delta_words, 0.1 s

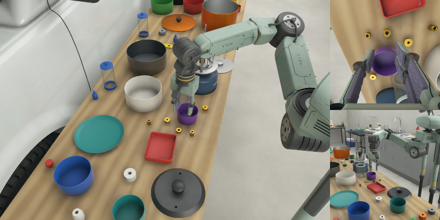R 59 733 732, 0 100 1, -90 -1 44, 40. Base. Camera 847, -1 71 70, 100 1 0

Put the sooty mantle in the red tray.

R right 29 up 40 away 33 ccw 6 B500500500
